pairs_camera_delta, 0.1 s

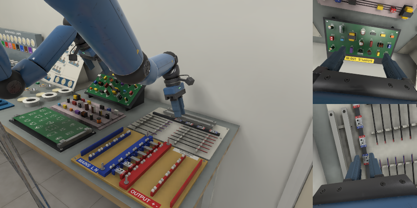R 99 38 863, 23 95 21, -55 31 -78, 23. L -267 -164 941, 22 64 74, -82 -29 49, 94. Base. Camera 1223, 5 -92 -40

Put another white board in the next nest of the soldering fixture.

R: position x=+0 y=+2 z=+1 | L: position x=+0 y=+0 z=+0 | base forward=+0 left=+0 turn_left=+0.0
